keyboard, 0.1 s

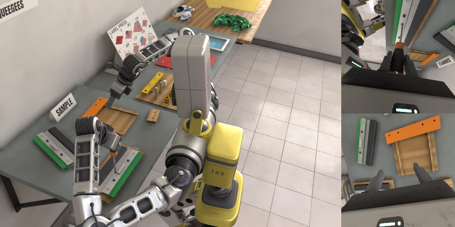R -197 838 1091, -41 91 3, 32 12 94, 80. L -158 803 792, 22 84 49, -91 0 41, 33. Base. Camera 1861, 3 63 77, 100 -5 0

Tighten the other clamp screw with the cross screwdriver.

L> a2 f2 s4 q2 x33
